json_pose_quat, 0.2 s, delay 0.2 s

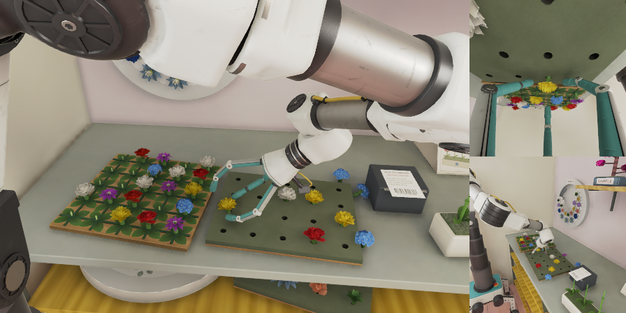R 454 -253 53, 10 72 -69, -84 43 33, 71, tips 0 -42 199, 37 21 199, -37 21 199. Base. Camera -250 -329 604, 85 7 -52, 9 -100 1
{"arm": {"position": [0.454, -0.253, 0.053], "rotation": [0.230, -0.428, 0.813, 0.321], "gripper": 0.071, "thumb": [0.000, -0.042, 0.199], "index": [0.037, 0.021, 0.199], "middle": [-0.037, 0.021, 0.199]}, "base": [0.000, 0.000, 0.000]}

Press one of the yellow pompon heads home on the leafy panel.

{"arm": {"position": [0.454, -0.255, 0.070], "rotation": [0.136, -0.486, 0.842, 0.190], "gripper": 0.072, "middle": [-0.036, 0.021, 0.199]}}
